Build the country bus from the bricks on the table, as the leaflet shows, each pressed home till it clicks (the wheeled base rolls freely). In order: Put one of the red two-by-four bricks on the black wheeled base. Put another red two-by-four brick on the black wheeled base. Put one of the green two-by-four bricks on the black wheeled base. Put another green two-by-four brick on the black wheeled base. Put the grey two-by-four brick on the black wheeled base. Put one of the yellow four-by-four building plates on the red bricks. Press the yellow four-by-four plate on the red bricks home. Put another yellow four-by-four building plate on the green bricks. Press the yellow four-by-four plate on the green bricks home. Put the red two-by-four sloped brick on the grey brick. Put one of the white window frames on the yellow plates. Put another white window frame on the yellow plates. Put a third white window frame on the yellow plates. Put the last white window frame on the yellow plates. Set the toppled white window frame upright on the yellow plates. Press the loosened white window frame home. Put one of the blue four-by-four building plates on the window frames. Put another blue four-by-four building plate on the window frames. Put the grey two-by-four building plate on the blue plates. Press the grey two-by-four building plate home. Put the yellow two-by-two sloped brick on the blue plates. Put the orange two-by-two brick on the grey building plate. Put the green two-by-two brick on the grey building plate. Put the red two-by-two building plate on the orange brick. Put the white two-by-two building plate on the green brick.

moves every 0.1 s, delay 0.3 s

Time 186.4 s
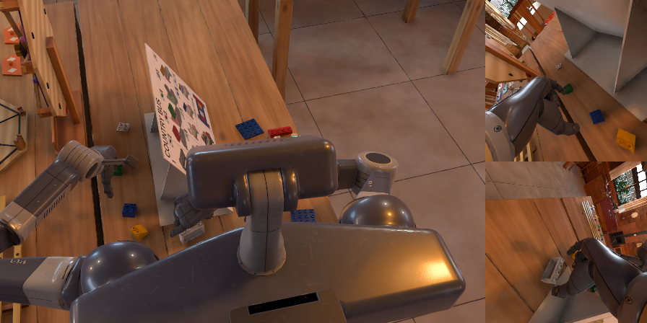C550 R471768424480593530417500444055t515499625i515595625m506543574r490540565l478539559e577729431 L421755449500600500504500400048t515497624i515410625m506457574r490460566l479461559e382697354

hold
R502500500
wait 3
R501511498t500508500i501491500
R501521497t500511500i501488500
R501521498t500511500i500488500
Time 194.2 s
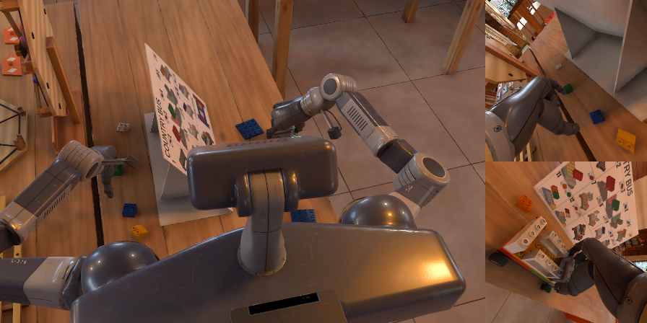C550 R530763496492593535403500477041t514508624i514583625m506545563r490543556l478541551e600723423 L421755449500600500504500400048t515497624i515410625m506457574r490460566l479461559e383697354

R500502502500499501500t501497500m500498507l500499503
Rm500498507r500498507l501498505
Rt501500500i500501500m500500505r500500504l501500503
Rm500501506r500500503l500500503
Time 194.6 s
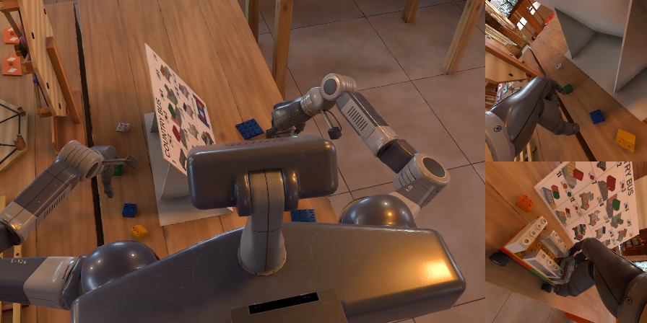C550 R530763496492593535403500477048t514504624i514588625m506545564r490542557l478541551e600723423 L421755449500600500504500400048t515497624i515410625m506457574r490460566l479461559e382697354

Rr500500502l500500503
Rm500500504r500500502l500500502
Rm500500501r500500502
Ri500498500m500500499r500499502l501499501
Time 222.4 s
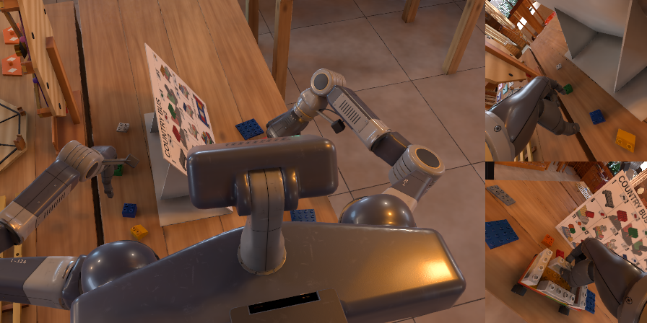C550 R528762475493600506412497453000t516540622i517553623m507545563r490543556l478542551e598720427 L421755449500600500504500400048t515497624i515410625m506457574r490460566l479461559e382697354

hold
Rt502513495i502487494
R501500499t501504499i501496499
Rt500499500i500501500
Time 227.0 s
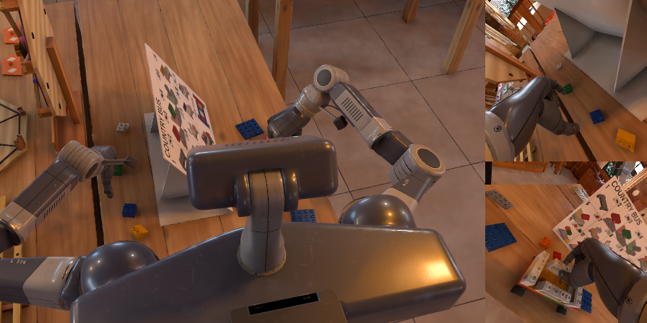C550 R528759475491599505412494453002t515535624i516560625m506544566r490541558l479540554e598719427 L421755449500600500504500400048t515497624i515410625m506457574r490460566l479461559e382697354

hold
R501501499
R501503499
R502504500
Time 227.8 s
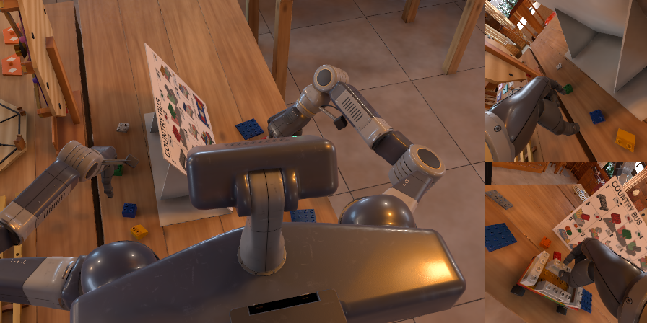C550 R528759475491599505412495453002t515535624i516560625m506545564r490542556l478541551e598719427 L421755449500600500504500400048t515497624i515410625m506457574r490460566l479461559e382697354

hold
R501502499
R501500499
R500499499500500500500
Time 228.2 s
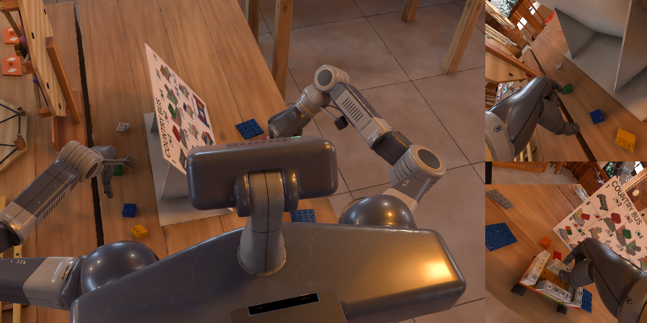C550 R528759475491599505412494453002t515535624i516560625m506545564r490542556l478541551e598720427 L421755449500600500504500400048t515497624i515410625m506457574r490460566l479461559e382697354

hold
R501500499
R501500499
hold
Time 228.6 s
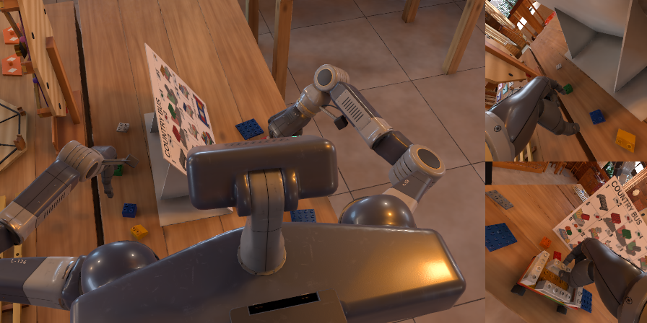C550 R528759475491599505412494453002t515535624i516560625m506545564r490542556l478541551e598720427 L421755449500600500504500400048t515497624i515410625m506457574r490460566l479461559e382697354

hold
Rt502517494i503483494m500500499r499501500l500501500
Rt501508498i502492498
Rt500499500i500501500m500500501r500499500l500499500
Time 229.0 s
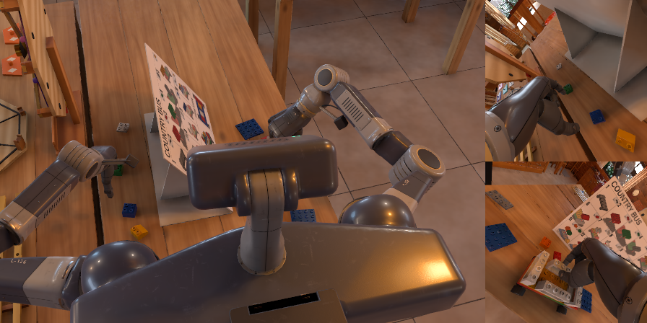C550 R528759475491599505412494453002t515535624i516560625m506545564r490542556l478541551e598720427 L421755449500600500504500400048t515497624i515410625m506457574r490460566l479461559e382697354

Rt500498500i500501500m500500501r501499500l500499500
Rt500497500i499502500
Rt500496500i499503500
Ri500503500
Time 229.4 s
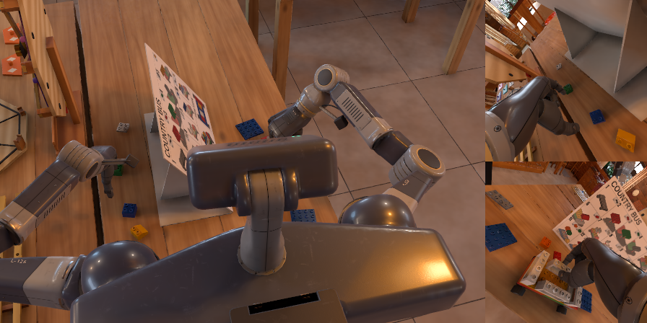C550 R528758475491599505412494453004t515534624i516561625m506545563r490542556l478541551e598720427 L421755449500600500504500400048t515497624i515410625m506457574r490460566l479461559e382697354

Rt500497500
Rt500498500i500501500m500499505r500499504l501498502
Rt500498500m500500504r499499503l501499505
Ri499501500m500499507r499499507
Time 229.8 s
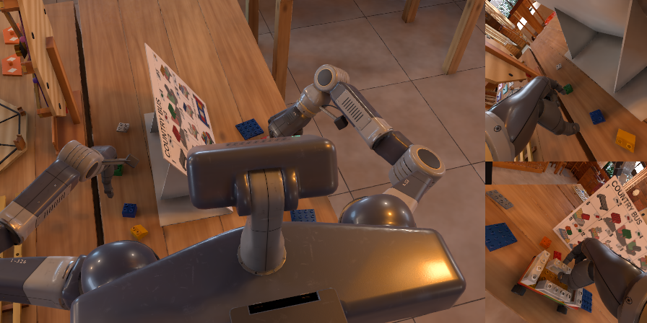C550 R529759475491599505412495453010t515530624i515565625m506545564r491542556l478541551e598720427 L421755449500600500504500400048t515497624i515410625m506457574r490460566l479461559e382697354

Rl500500503
Rm500499505r500500503l500500502
R500498499m500500502r500500502l500500502
Rm500500502r500500502
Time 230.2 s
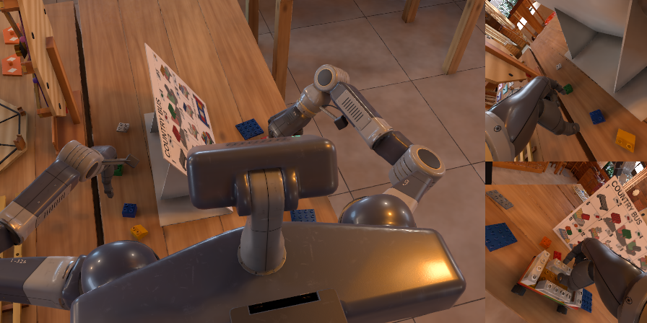C550 R528759475491599505412494453012t515528624i515566626m506544569r490540560l478539555e598720427 L421755449500600500504500400048t515497624i515410625m506457574r490460566l479461559e382697354

R500493499r500500502l501500502e500494502
R501487499e501490503
R502486500r500500501
R503488501l500500501
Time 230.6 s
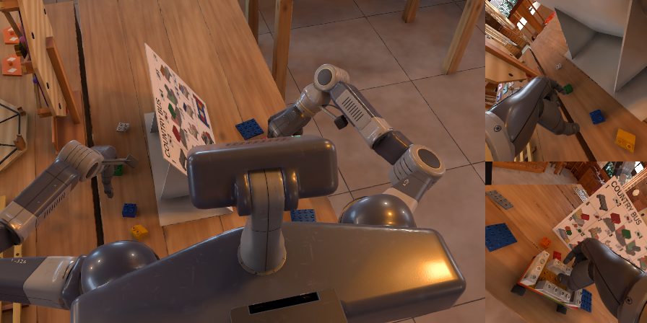C550 R528758475491599505412494453012t515528624i515566626m506543573r490540565l478539558e598719427 L421755449500600500504500400048t515497624i515410625m506457574r490460566l479461559e382697354

R509491504
R516495507
R520498509
R521500509
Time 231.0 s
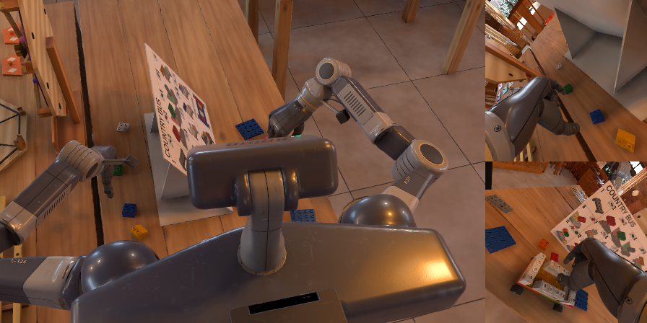C550 R529753476491599505412494453012t515528624i515566626m507543574r490540566l479539559e598716427 L421755449500600500504500400048t515497624i515410625m506457574r490460566l479461559e382697354

R516504507
R509509504
R503511501
R501512499e499502500
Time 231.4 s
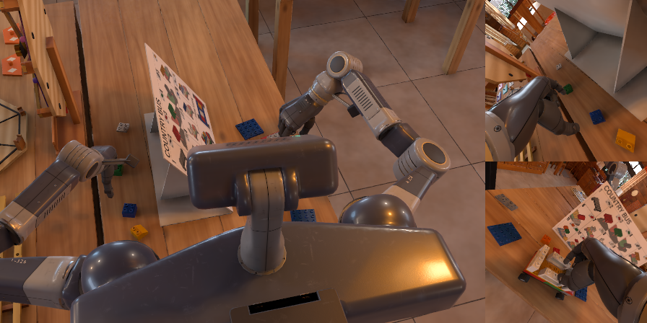C550 R537752480491599505412494454012t515528624i515566626m507543574r490540566l479539560e599715427 L421755449500600500504500400048t515497624i515410625m506457574r490460566l479461559e382697354

R500509499
R500505499
R500502499
hold
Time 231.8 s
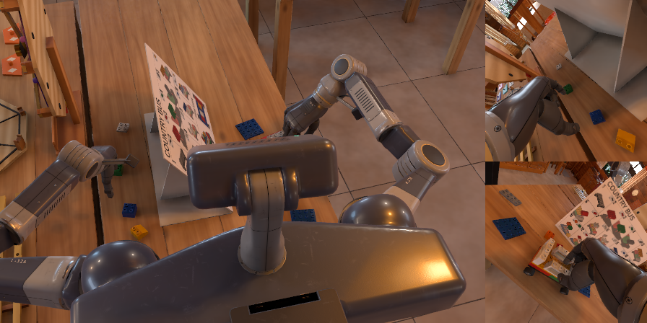C550 R539757481491599505412494453012t515528624i515566626m507543574r490540566l479539560e599716427 L421755449500600500504500400048t515497624i515410625m506457574r490460566l479461559e382697354

hold
Rt500505500i501494500
R500498499
Ri501494500
Rt500504500i500494500
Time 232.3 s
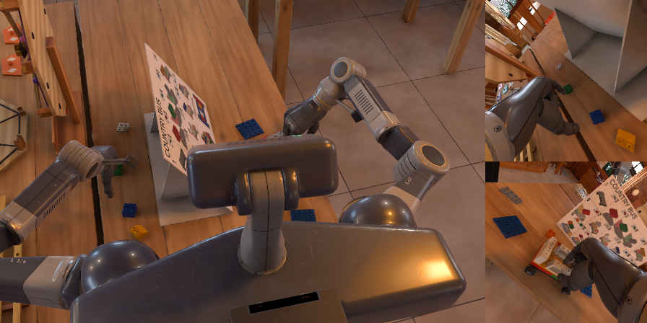C550 R539758481491599505412494453012t515528624i515566626m507543574r490540566l479539560e599717427 L421755449500600500504500400048t515497624i515410625m506457574r490460566l479461559e382697354

Rt500504500
Rt501506498i501493497r500500499l500500499
R500501499t502513495i503486494m500500497r500500497l501500497
R500502499t502519493i503481492
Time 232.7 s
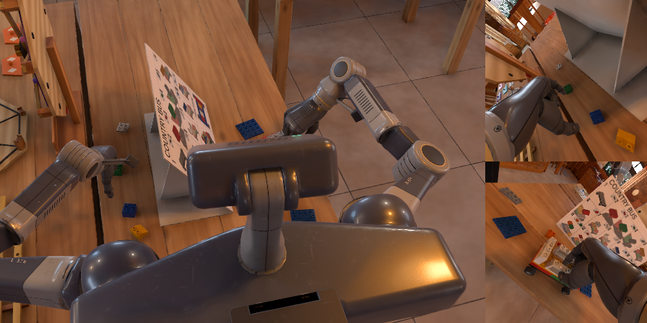C550 R539758481491599505412494453005t515532625i515560626m506543574r490540566l479539560e599717427 L421755449500600500504500400048t515497624i515410625m506457574r490460566l479461559e382697354

R500503499i503482493m500500497r500500497l501501497
R499503499t502519493m500500497r500500497l501500498
R499503499m500500497r500500497l500500498
Ri503482493m500500497r500500497l500500498
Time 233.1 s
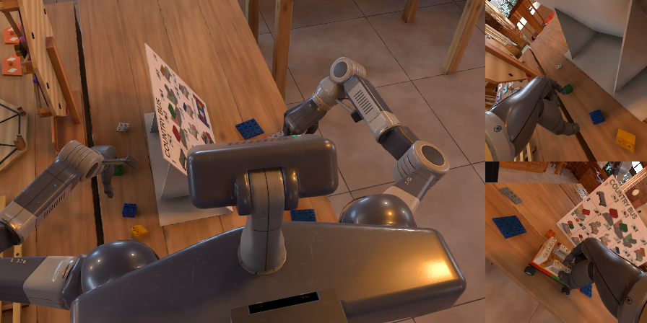C550 R539758481491599505412494453003t515533624i516558625m507543572r490540564l479539557e599717427 L421755449500600500504500400048t515497624i515410625m506457574r490460566l479461559e382697354

R500503499
Rt502518494m500500497r500501497l500501498
R501501499
R501499499
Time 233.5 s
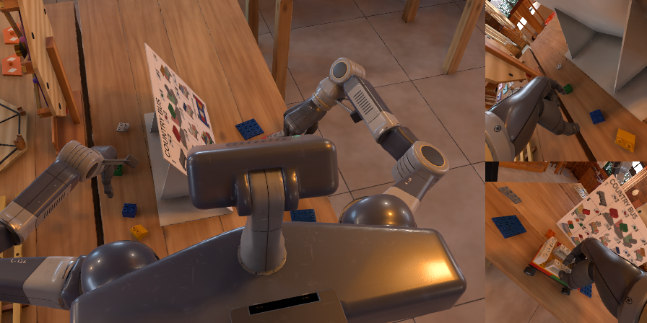C550 R539759481491599505412494453002t515534624i516558625m507544568r490540560l479540555e599717427 L421755449500600500504500400048t515497624i515410625m506457574r490460566l479461559e383697354

Rm500500497r500501498l500501498
hold
hold
Rt501514496i502486495m500501499r500501500
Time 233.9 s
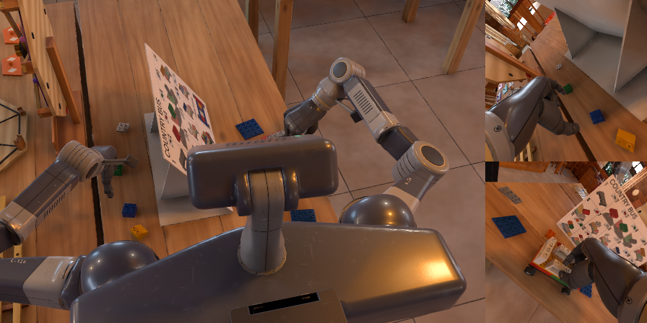C550 R539758481491599505412495453002t515534624i516559625m507544566r490541558l479541553e599717427 L421755449500600500504500400048t515497624i515410625m506457574r490460566l479461559e383697354

Rt501505499i501495499m500500501r500500501
Rt500499500i500501500l500500501
Rt500498500i500502500
Rt500497500i499503500
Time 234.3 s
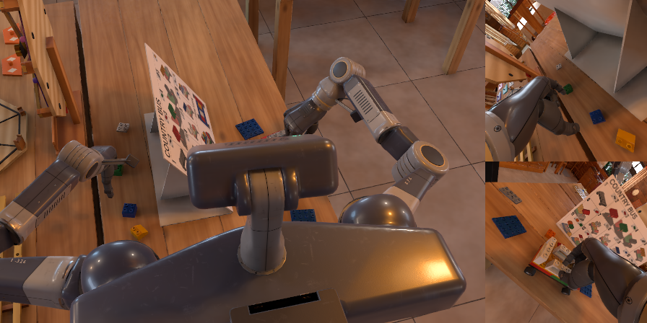C550 R539758481491599505412495453003t515534624i516559625m507544563r490542556l478541551e599717427 L421755449500600500504500400048t515497624i515410625m506457574r490460566l479461559e382697354

Rt500496500i499504500
Rt500495500i499506500m500499503r500499502l501498502
Rm500500507r500497503l500499503
Rr500499506l501498504
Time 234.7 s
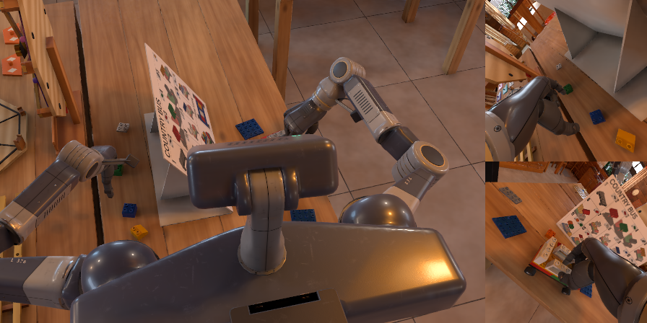C550 R539758481491599505412494453007t515531624i515562626m507544564r490541557l478541552e599717427 L421755449500600500504500400048t515497624i515410625m506457574r490460566l479461559e382697354

Rm499500504l501499505
Rm499499503r500500503
R500499499m500500502r500500502l500500503
Rm500500502r500500502
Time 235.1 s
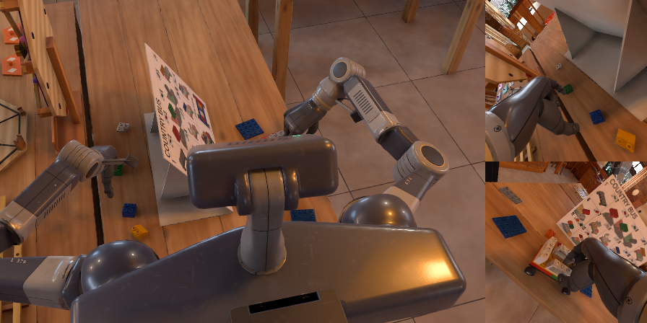C550 R539758481491599505412494453014t515527624i515568626m507543570r491539562l479539556e599717427 L421755449500600500504500400048t515497624i515410625m506457574r490460566l479461559e382697354

R500498499m500501502
R500496499
R500487499
R500480499
R501485498
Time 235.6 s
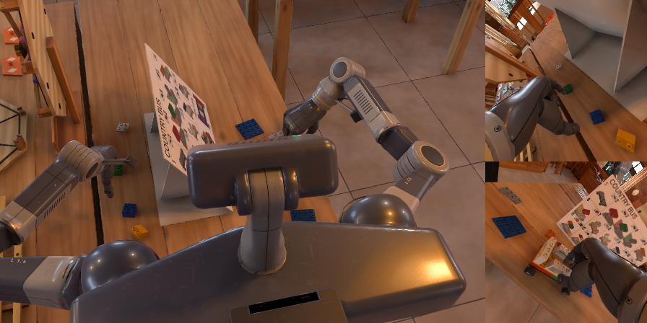C550 R539758481491599505412494453014t515526624i515568626m506543573r491540565l479539559e599717427 L421755449500600500504500400048t515497624i515410625m506457574r490460566l479461559e382697354

hold
hold
R500500500
hold
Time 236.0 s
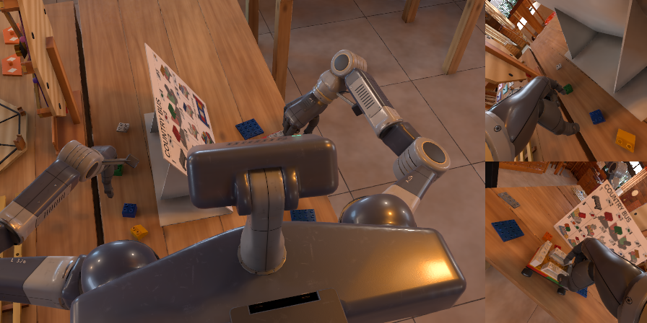C550 R539752481491599505412495453014t515526624i515568626m506543574r491540565l479539559e599715427 L421755449500600500504500400048t515497624i515410625m506457574r490460566l479461559e382697354

hold
Rt500496501i500505501
Rt500484503i499518502
Rt500472501i500528500
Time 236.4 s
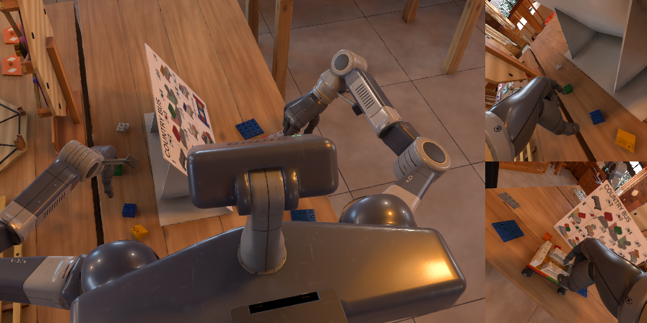C550 R539752481491599505412494453014t515526624i515568626m506543574r491540565l479539559e599715427 L421755449500600500504500400048t515497624i515410625m506457574r490460566l479461559e382697354

Rt501468498i501529497
Rt501477496i501520496
hold
hold
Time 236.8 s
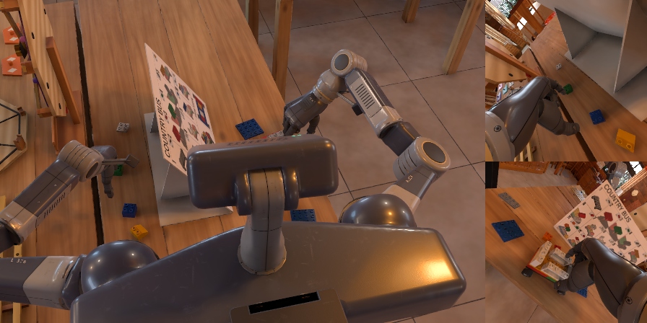C550 R539752481491599505412494453047t514505626i514591627m506544574r491540565l479539559e599714427 L421755449500600500504500400048t515497624i515410625m506457574r490460566l479461559e382697354

hold
R500490498500501500500t500509501i500496501
R501480495500503500500t500511502i500489502e505491500
R502475483499505499500t500510501i500486501e515491492
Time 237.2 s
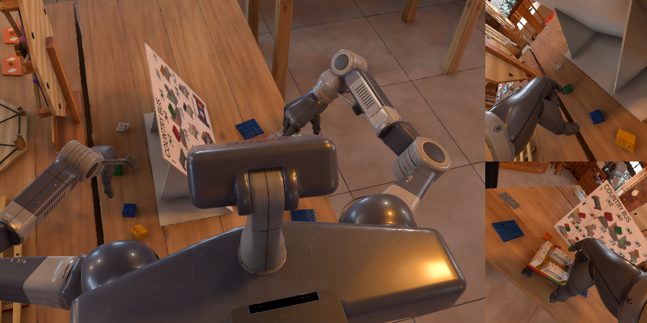C550 R539752481491599505412494453071t515488623i515606624m506544574r491540565l479539559e599714427 L421755449500600500504500400048t515497624i515410625m506457574r490460566l479461559e382697354

R503476470499507498500t500507500i500494500e522496485
R504487459499508498500t500505500i500496500e528504476
R504500452499509499500t500506501i500495501e529513470
R504510449498509499500t500501500i500498500e526520466
